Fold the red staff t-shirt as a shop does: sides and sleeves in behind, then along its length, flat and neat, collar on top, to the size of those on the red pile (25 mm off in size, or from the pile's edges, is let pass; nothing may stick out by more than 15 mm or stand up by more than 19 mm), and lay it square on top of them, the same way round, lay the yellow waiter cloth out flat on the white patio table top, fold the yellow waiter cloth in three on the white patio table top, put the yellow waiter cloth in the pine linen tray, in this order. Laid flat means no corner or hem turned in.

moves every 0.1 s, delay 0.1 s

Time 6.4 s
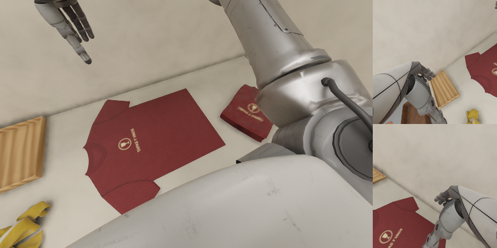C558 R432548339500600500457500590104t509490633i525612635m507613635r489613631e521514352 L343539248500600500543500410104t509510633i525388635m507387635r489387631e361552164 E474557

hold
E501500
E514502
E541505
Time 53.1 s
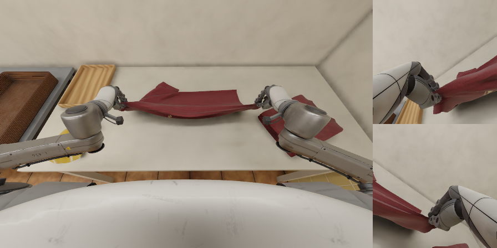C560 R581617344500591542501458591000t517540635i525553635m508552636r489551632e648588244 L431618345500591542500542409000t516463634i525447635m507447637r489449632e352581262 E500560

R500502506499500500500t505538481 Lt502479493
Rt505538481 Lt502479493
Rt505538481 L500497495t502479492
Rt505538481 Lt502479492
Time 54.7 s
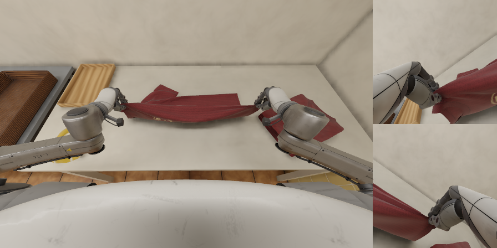C561 R581620342500591541501459591000t517540635i525553635m508552636r489551632e647590239 L431621343500591541500541409000t516463634i525447635m507447637r489449632e352582257 E500560

R500513491t505538481 L500513490t502479492
R500515490t505538481 L499515490499500500500t502479492
R500516489t505538481 L500515489t502479492
R500516489499500500500t505538481 L500515488t502479492
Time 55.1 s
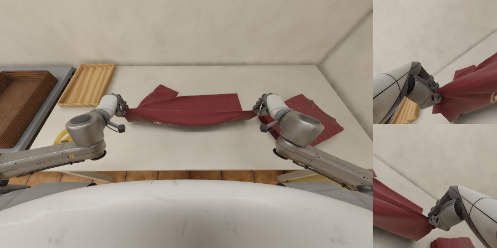C561 R581627338500592540501460592000t517540635i525553635m508552636r489551632e646593234 L430627339500592539500539408000t516463634i525447635m507447637r489449632e352585253 E500560

R501516489t505538481e498504490 L499515489499500500500t502479492e500504492
R501516489499500500500t505538481 L499515489t502479493e500503493
R500516489t505538481 L500515489499500500500t502479493
R500515489t505538481 L500515488t502479492
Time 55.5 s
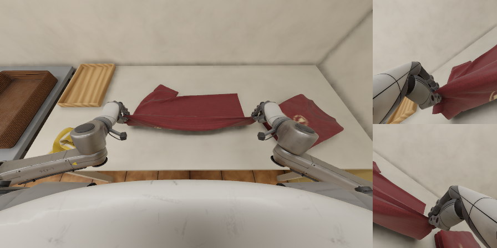C561 R581634333500592538501462592000t517540635i525553635m508552636r489551632e644595228 L430634334500592539500539408000t516463634i525447635m507447637r489449632e353587249 E500560

R500515488499500500500t505538481 L500515488t502479492
R500515488t505538481 L499515488499500500500t502479492
R500516489t505538481 L499515489t502479492
R500516489499500500500t505538481 L500515489499500500500t502479493
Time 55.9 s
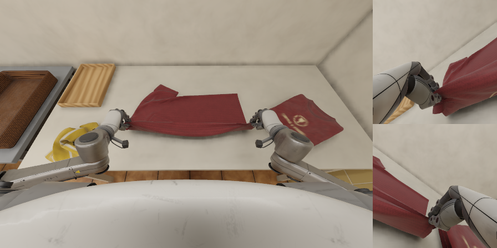C561 R581641329500593538501462593000t517540635i525553635m508552636r489551632e642598223 L430641330500593537500537407000t516463634i525447635m507447637r489449632e354590245 E500560

R501515488t505538481 L500515488t502479493
R500515488499500500500t505538481 L500515488499500499500t502479493e501502493
R500515488t505538481 L499516488t502479492
R501515488499500500500t505538481e497501489 L499515488499500500500t502479492
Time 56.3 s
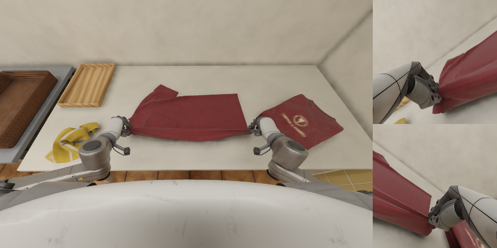C561 R581648324500593536501464593000t517540635i525553635m508552636r489551632e639601217 L430648325500593536500536407000t516463634i525447635m507447637r489449632e354592241 E500560

R500514488t505538481e497501490 L500515488t502479492
R500515488499500500500t505538481 L500515488499500500500t502479492
R500515487t505538481 L500514487t502479492
R500514487t505538481 L499514487499500500500t502479493
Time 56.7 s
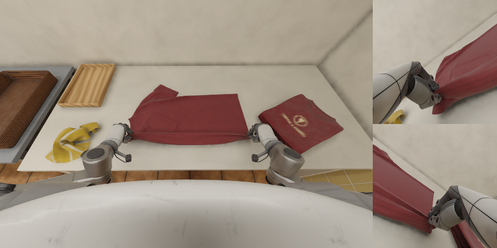C561 R581655319501594535501465594000t517540635i525553635m508552636r489551632e637602212 L430655320500594535500535406000t516463634i525447635m507447637r489449632e355595236 E500560

R500514487t505538481 L499514487t502479493
R500513488t505538481 L499513488t502479493
R501511490499500500500t505538481 L500511489t502479492
R500509491t505538481 L500510491t502479492
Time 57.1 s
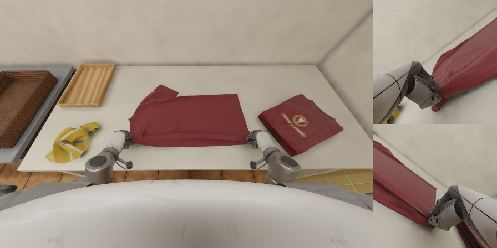C561 R581661314501594535501465594000t517540635i525553635m508552636r489551632e634603206 L430661315500594535500535406000t516463634i525447635m507447637r489449632e357596232 E500560

R500508492t505538481 L500508492t502479492
R500506493t505538481 L499505494t502479492
R500504495t505538481 L499503495t502479492
R500502497t505538481 L500503497t502479493e499499502
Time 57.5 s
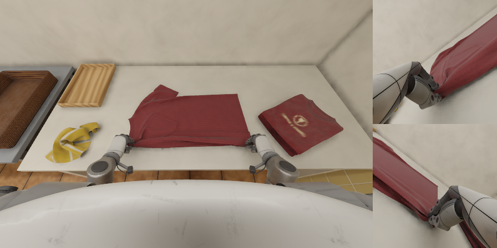C561 R581664311501594534501466594000t517540635i525553635m508552636r489551632e632604203 L429664312500594535500535406000t516463634i525447635m507447637r489449632e357597230 E500560

Rt505538481 Lt502479493e499499504
Rt505538481 Lt502479493
Rt505538481 L500500499t502479492
Rt505538481 Lt502479492
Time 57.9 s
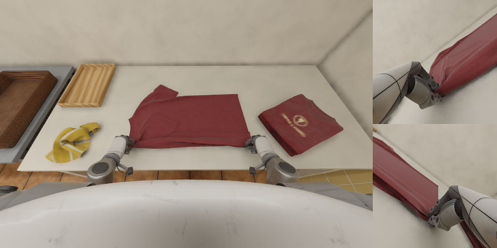C561 R581665311501594534501466594000t517540635i525553635m508552636r489551632e632604203 L429665312500594535500535406000t516463634i525447635m507447637r489449632e357597231 E500560

Rt505538481 Lt502479492
Rt504531485i496486493m498494495r500504500 Lt501484495i498506498m499504497r500496500
R501500500500499501500t500509496i500504500m499509500r499515502 L500499499499501500500t500498498i500491501m499489500r499485501
Rt498488499i501523502m500525502r500527502 Lt498511500i501479501m499478499r500472502
R501500499t497481500i499523501m499519500r500519500 L500499499t497516500i500478500r500481500
R500499498t496477501i499517499m499514499 L500498499t497516501i500480498m500486499r500491498
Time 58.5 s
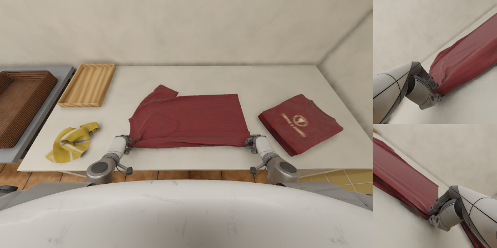C561 R582665311499594534500466594012t517538633i527565637m508568637r488571633e633603202 L429665311500594534499534406017t516467634i525435638m506432636r488428633e356596231 E500560

R500498497499500500500t498489501i498510499m499507499r500505498 L500498498499500500500t499507500i500490498m500493500r500495498
R500499496498500500500i498505499 L500499496498500500500t499504500i500497499
R500499496497500500500t500498500i499502500 L500499496498500500500
R500499495497500500500 L500499495497500500500r500499500
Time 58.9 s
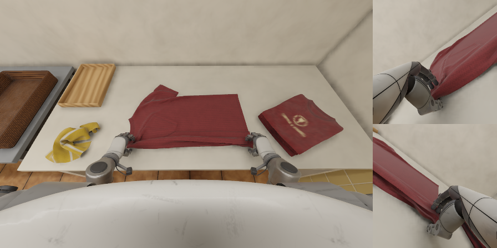C561 R582664310499595532500468595039t514524634i525579635m506579636r489579631e634602203 L429664310501595532499532405040t514477634i525421635m506422635r489421631e356595231 E500560

R500499494496500500500 L500499494496500500500t500500501
R500500492496500500500t500501500 L500499493495500501500t500499500
R500499492496500499500e508491506 L500499492495500500500
R500499491495500499500 L500499490496500500500
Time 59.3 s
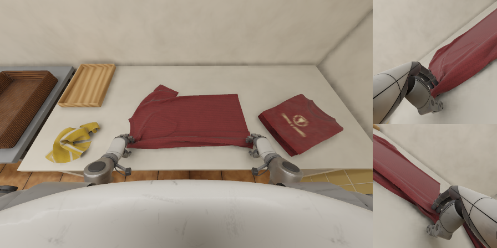C561 R582664307499596527500473596040t514522634i525578635m506579636r489579631e637599205 L429664307500597526499526403040t514478634i525421635m506421636r489421631e355593232 E500560

R500499490495500500500 L500499489496500500500
R500499488495500500500 L500499489495500500500
R500499488495500500500 L500499489495500500500
R500497490496500500500 L500498489496500500500
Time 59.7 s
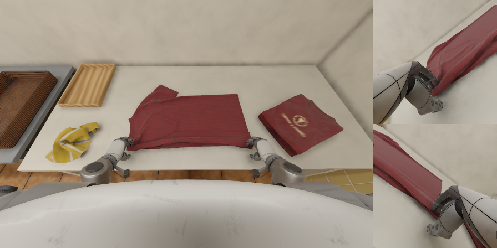C561 R582664302500598519500481598040t514523634i525578635m506579636r489579631e639595206 L429664303500598519499519402040t514478634i525421635m506421636r489421631e354592231 E500560

R500496491497500500500 L500496490497500500500
R501493493498500500500 L498493492498500500500
R504490495498500500500 L497489495498500500500
R506487499498500500500 L494486501498500500500
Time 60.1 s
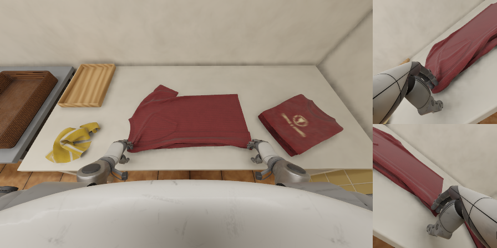C561 R582662299500599515500485599040t514523634i525578635m506579636r489579631e642591206 L429662299500599515499515401040t514478634i525421635m506421636r489421631e353588230 E500560

R508484506498500500500 L492484507498500500500
R509482514497500500500 L491483514497500500500e492481517
R509482521497500500500 L491482521e492480521
R509482529498500500500 L491481529498500501500
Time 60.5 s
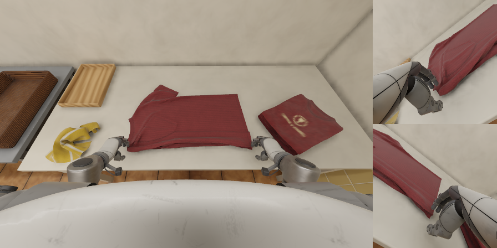C561 R586655302499599511500489599040t514523634i525578635m506579636r489579631e647583214 L425655303501599511499511401040t514478634i525421635m506421636r489421631e349580237 E500560

R509480534498500500500e513483538 L491481534498500501500
R508479536498500500500 L493480536498500500500
R506479537498500499500 L495479537498500500500
R504480536498500499500 L496480536498500500500
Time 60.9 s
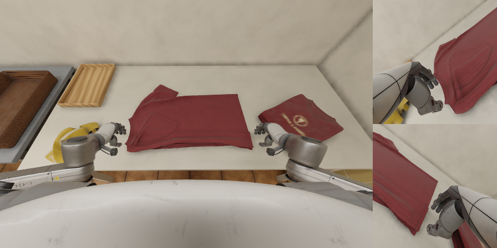C561 R589647317499600508500492600040t514523634i525578635m506579636r489579631e652577230 L422647318500600507499507400040t514478634i525421635m506421636r489421631e348573248 E500560

R503481535498500500500 L497481535498500500500
R502484529498500500500 L498484529498500500500e501489524
R501488521 L498488521
R500492512499500500500 L499493512499500500500
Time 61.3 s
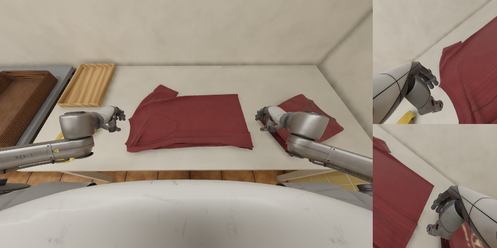C561 R590640331500600504500496600039t514523634i525578635m506579636r489579631e653575242 L421640332500600504499504400040t514478634i525421635m506421636r489421631e348569257 E500560

hold
hold
R500500498501500500500
L500499499
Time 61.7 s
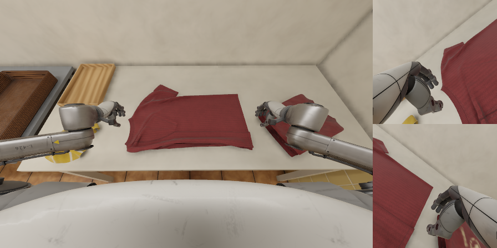C561 R590639333500600503500497600039t514523634i525578635m506579636r489579631e653574243 L421639334500600503499503400040t514478634i525421635m506421636r489421631e348568258 E500560

hold
hold
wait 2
R500499500 L500500500
hold
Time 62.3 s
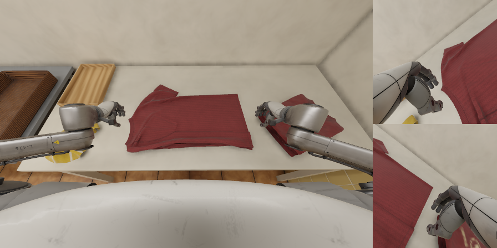C561 R590639333500600504500496600039t514523634i525578635m506579636r489579631e653575243 L421639334500600503499503400040t514478634i525421635m506421636r489421631e348568259 E500560

hold
R501500499
hold
R500500498t500502500i500498500m500497499r500498500 L500500498t500498500i500501500m500503500r500502500
